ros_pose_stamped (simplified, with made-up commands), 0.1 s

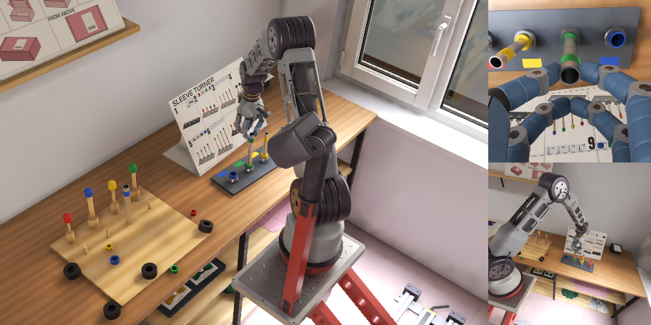R 731 -327 186, 0 -1 -100, 9 100 0, 12, tips 18 -13 146, 18 15 146, -18 6 143, -18 -5 143. Base. Camera -217 962 1425, 45 -61 -65, -77 -64 6
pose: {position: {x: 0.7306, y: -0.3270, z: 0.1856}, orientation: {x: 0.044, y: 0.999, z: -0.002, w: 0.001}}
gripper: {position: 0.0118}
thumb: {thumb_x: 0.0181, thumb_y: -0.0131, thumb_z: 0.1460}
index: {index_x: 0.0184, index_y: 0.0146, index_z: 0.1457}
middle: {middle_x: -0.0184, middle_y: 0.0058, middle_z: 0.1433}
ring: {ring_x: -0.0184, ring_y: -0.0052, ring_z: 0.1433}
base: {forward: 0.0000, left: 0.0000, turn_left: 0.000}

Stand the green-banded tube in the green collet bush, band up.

pose: {position: {x: 0.7306, y: -0.3270, z: 0.1736}, orientation: {x: 0.044, y: 0.999, z: -0.002, w: 0.001}}
gripper: {position: 0.0002}
thumb: {thumb_x: 0.0182, thumb_y: 0.0005, thumb_z: 0.1399}
index: {index_x: 0.0184, index_y: -0.0055, index_z: 0.1367}
middle: {middle_x: -0.0184, middle_y: -0.0068, middle_z: 0.1370}
ring: {ring_x: -0.0184, ring_y: 0.0078, ring_z: 0.1366}
base: {forward: 0.0000, left: -0.0001, turn_left: 0.000}
